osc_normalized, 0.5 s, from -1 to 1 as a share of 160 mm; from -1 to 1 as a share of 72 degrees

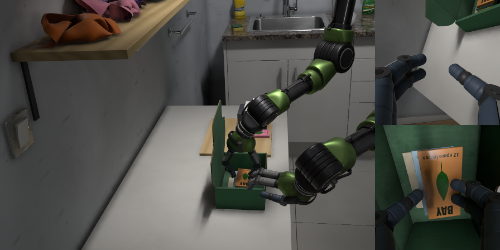R 495 -23 61, -1 0 -100, -97 26 0, 38, tips 0 -29 145, 12 26 146, -12 26 146. L 508 295 200, 59 -71 -39, -60 -6 -80, 31, tips 0 25 145, 12 -24 147, -12 -24 147. Base. Camera 719 1266 822, -4 -91 -40, -99 8 -8

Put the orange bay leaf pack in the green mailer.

[0.002, 0.000, -0.036, 0.000, 0.000, 0.000, 0.10, 0.000, -0.084, 0.011, 0.000, 0.079, 0.009, 0.000, 0.094, 0.013, -0.001, -0.001, 0.001, 0.000, 0.000, 0.000, 0.50, 0.000, 0.000, 0.000, 0.000, 0.000, 0.000, 0.000, 0.000, 0.000, 0.000, 0.000, 0.000]
